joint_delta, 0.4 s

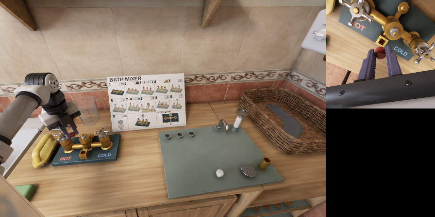R joints -112 98 82 80 83 100 132, 426 554 1042, 0 -1 -100, 98 -19 1, 20. Torso joints 667. Base. Head 28 37. Camera 247 41 1472, 70 37 -61, 47 -88 0

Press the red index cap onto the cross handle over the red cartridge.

R579507524291531497635480 B500500500
